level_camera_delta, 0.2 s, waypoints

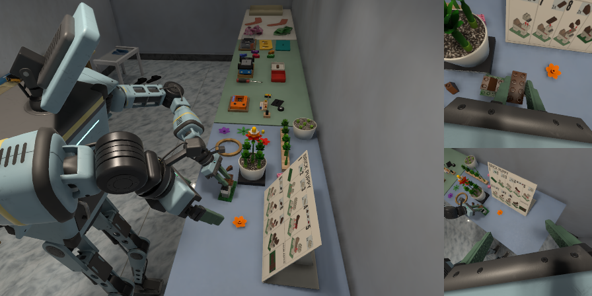R -61 436 372, 46 82 35, 60 0 -80, 110. L -12 869 850, 60 78 -16, -27 1 -96, 31. Base. Camera 1753, -2 63 78, 100 3 0

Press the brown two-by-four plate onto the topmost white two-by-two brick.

R500500500500500500500 L501500500500500501521 B500499500
